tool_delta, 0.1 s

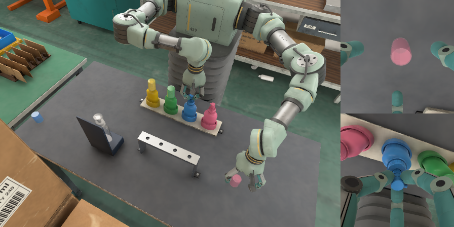R 103 696 646, 0 100 0, -79 0 61, 11, tips 0 -13 146, 12 7 146, -12 7 146. L 277 776 322, 0 100 0, -94 0 -33, 97, tips 0 57 146, 49 -28 147, -49 -28 147. Base. Camera 861, 1 79 62, 100 -1 0

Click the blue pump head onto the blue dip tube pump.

R500501516500500500489t500519489i477487483m522487485 L500500500500500500500t500500500i500500500m500500500 B500500500
